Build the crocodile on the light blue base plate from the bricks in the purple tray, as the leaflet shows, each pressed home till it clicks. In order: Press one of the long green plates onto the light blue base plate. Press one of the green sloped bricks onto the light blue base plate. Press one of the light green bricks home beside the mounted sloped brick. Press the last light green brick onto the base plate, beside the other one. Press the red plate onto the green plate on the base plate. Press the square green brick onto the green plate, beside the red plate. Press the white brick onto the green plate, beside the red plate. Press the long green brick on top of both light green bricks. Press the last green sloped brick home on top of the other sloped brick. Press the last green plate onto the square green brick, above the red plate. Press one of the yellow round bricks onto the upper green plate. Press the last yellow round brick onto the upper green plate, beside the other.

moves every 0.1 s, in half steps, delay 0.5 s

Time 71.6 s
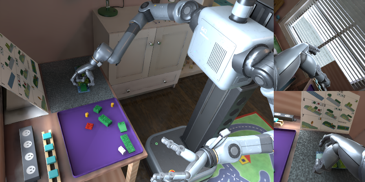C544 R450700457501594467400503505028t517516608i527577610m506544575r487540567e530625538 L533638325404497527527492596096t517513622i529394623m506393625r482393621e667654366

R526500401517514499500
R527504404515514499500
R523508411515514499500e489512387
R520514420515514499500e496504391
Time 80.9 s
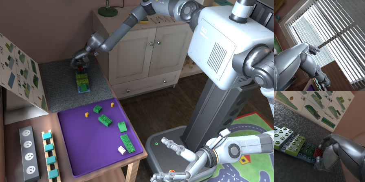C544 R435707506497600495401497486014t517524608i526566610m506544566r487542559e532616544 L533638325404497527527492596096t517513622i529394623m506393625r482393621e667654367

Rt500496500m500500505r500499504
Rt500498500i500504499m500500506r500499505
Rm500500506r500500505
Rm500500504r500500504
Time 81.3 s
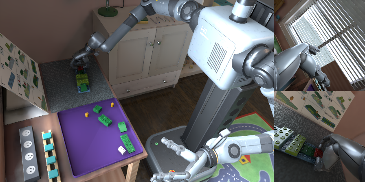C544 R435707506497600495401497486017t517522608i526568610m506544566r487541559e532616544 L533638325404497527527492596096t517513622i529394623m506393625r482393621e667654367

hold
hold
Rm500500501
hold
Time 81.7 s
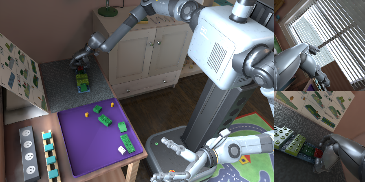C544 R435707506497600495401497486025t517518608i526574609m506544572r487540564e532616544 L533638325404497527527492596096t517513622i529394623m506393625r482393621e667654367

hold
R500498500
R500492500
R500486500
R500484500
R499486502
R500490500
hold
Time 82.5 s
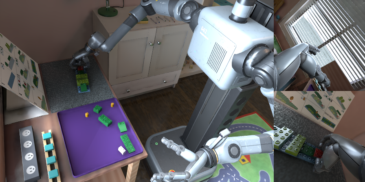C544 R435707506497600495401497486024t517518608i526574609m506544575r487540566e532616544 L533638325404497527527492596096t517513622i529394623m506393625r482393621e667654367

hold
hold
R500502500501500498500t500506500i499495500
R500502500503502499500t500511500i499489500
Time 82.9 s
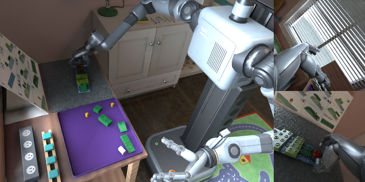C544 R435704506497600495401496486024t517518608i526574609m506544575r487540566e532614545 L533638325404497527527492596096t517513622i529394623m506393625r482393621e667654367

R500500500503504499500t500511500i499488500
R500500500503504497500t500508500i499490500
R500500500t500505500
R500502500503502499500t500504500
R500502500503502499500t500495499i500497499
